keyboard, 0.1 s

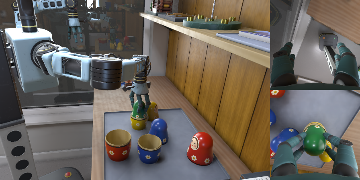R 31 473 842, 0 100 0, -44 0 90, 40, tips 20 -28 130, 19 28 130, -19 28 130, -19 -30 131. L -391 252 1352, 0 100 0, 58 0 -81, 112, tips 19 66 131, 19 -66 131, -19 -66 131, -19 66 131. Base. Camera 588, 1 41 91, 100 -2 0

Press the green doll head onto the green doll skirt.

R> x13 thumb 0 -6 1 index 0 9 2 middle 0 10 2 ring 0 -10 2
